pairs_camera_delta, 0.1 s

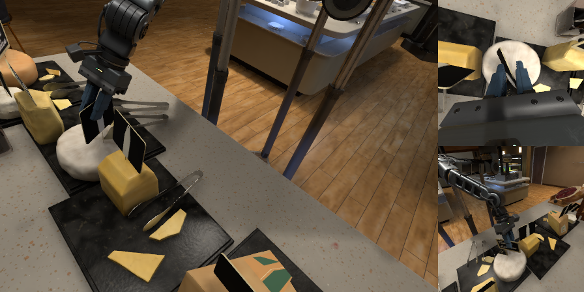R -304 -83 592, -50 80 33, -83 -55 7, 22. Camera 1435, 17 -72 -67

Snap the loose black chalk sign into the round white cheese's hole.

position x=-1 y=-2 z=+2 rotation rx=-4.7 ry=+12.2 rz=+5.7
